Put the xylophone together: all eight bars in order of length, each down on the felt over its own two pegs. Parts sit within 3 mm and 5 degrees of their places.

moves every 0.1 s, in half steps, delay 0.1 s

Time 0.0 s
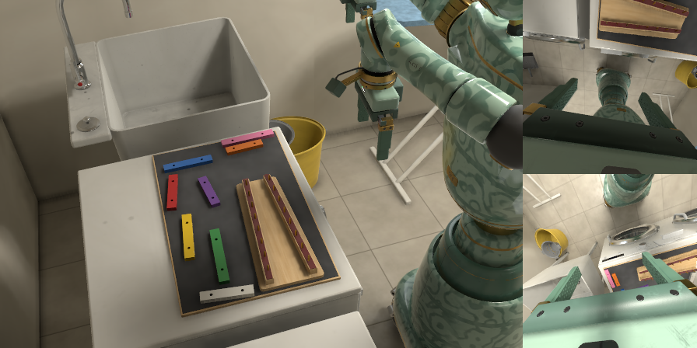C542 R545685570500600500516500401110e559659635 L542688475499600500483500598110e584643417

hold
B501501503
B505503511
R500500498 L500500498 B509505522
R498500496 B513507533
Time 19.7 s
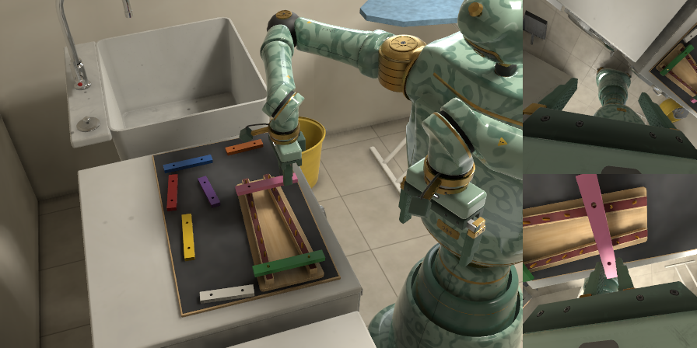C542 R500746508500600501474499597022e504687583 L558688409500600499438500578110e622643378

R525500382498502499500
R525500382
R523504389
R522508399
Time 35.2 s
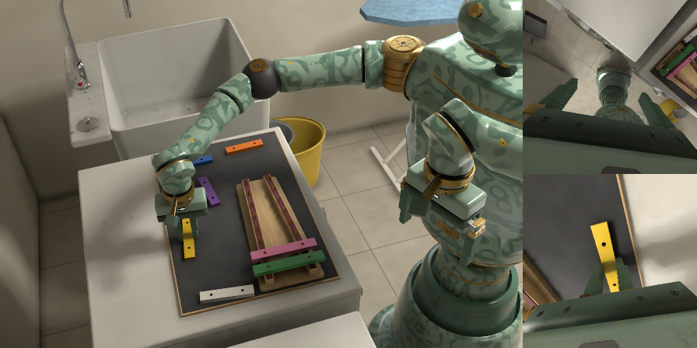C542 R441765485500600500401500486022e489692537 L558688409500600499438500578110e622643378

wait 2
R500482500
R503460499500502500500
R515434497500512500500
R533420496500524500500
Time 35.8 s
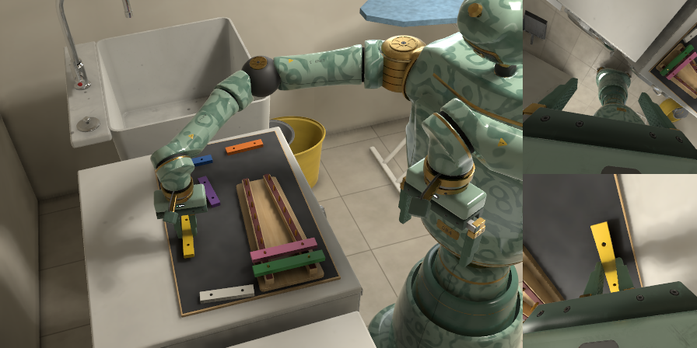C542 R441760485500600500401500487022e488690538 L558688409500600499438500578110e622643378

R552434494500540500500
R567462488501552498500
R573484487501556498500
R573494487501558498500
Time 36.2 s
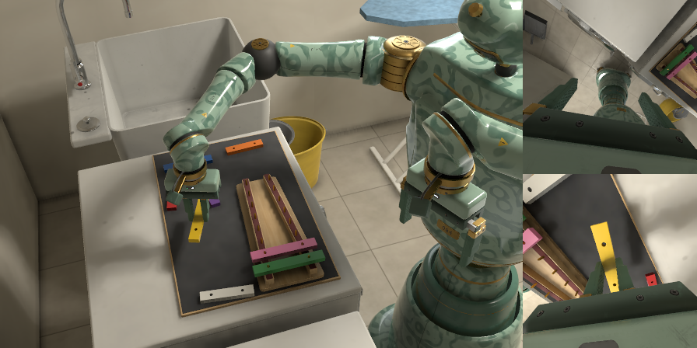C542 R452747483499600500401499515022e489684545 L558688409500600499438500578110e622643378

R573498487501558498500
R574500488501556498500
R573500487500556500500
R573500487500558500500
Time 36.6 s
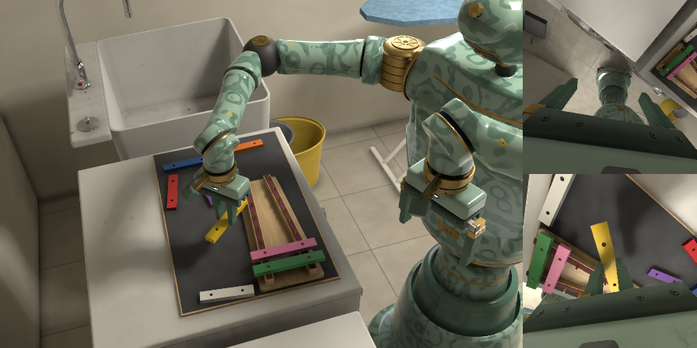C542 R466747481500600500414500551022e489685549 L558688409500600499438500578110e622643378

R572498489500558500500
R572500489501556498500
R568504487501554498500
R561508487500550500500
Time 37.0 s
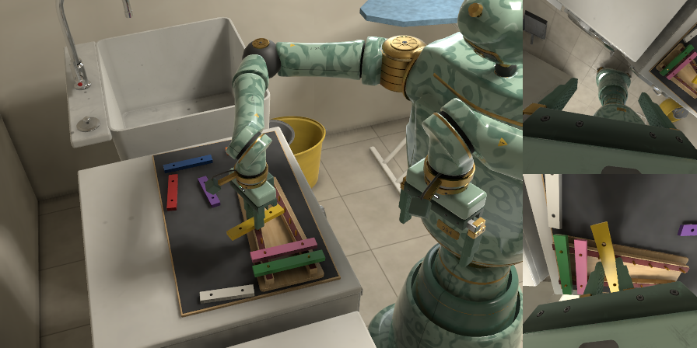C542 R481747478499600500444499583022e489687549 L558688409500600499438500578110e622643378

R546514492500536500500
R528518496500522500500
R513514498
hold
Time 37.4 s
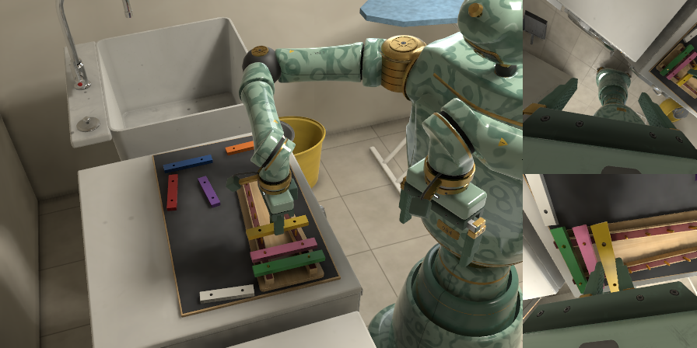C542 R494750475499600500475499597022e489691547 L558688409500600499438500578110e622643378

R502502501498500499500
hold
R499500502
hold
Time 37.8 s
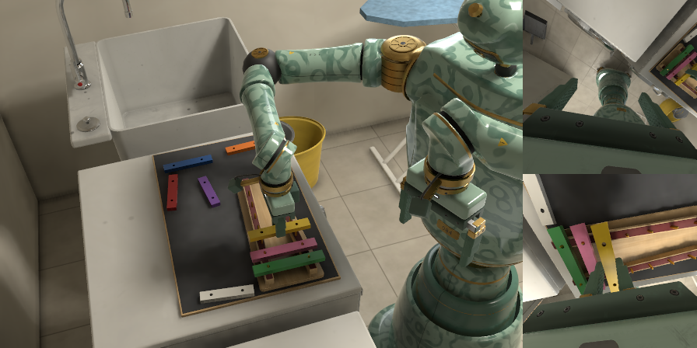C542 R494751475500600500476500597022e489692547 L558688409500600499438500578110e622643378

hold
hold
R500500500
R500504500
R498508499
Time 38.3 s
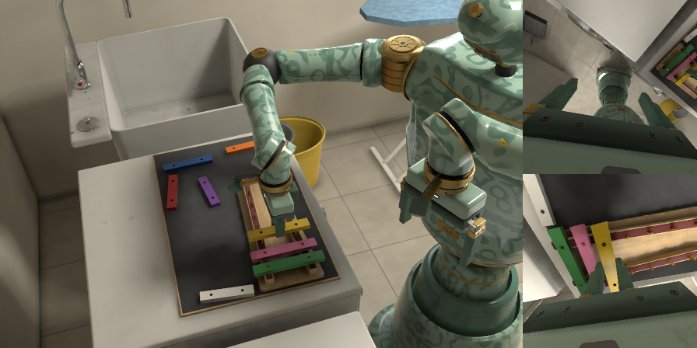C542 R494751475500600500476500597022e489692547 L558688409500600499438500578110e622643378

R500508500
R502510501
R502510501
R500510500
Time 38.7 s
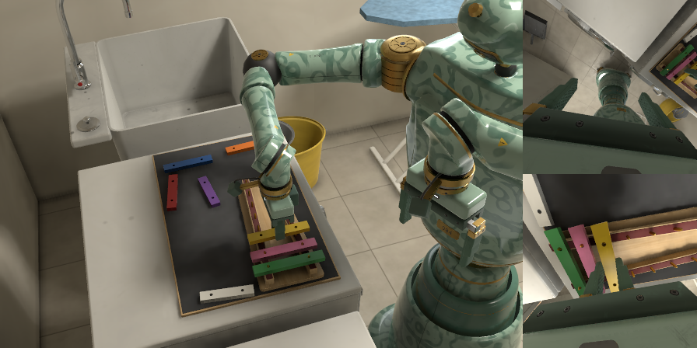C542 R494754475500600500476500597022e489693547 L558688409500600499438500578110e622643378

R500510500
R502510501
R502510501
R500508500
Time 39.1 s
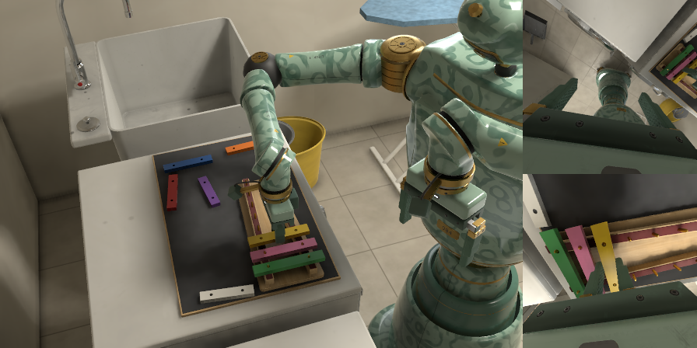C542 R494756475500600500476500597022e489694547 L558688409500600499438500578110e622643378

R500506500
hold
hold
R502500501500500500510
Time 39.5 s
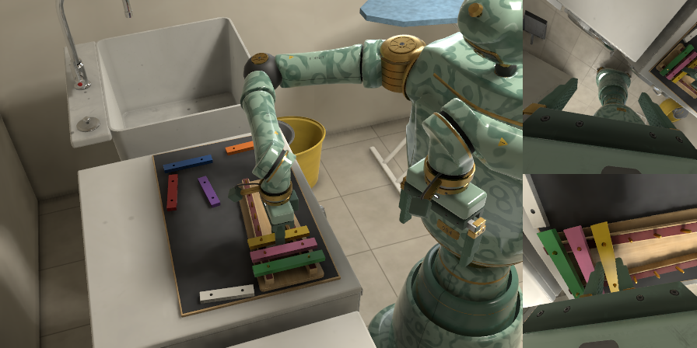C542 R494757475500600500476500597022e490695547 L558688409500600499438500578110e622643378

R502500501500500500506
hold
hold
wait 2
R500480500
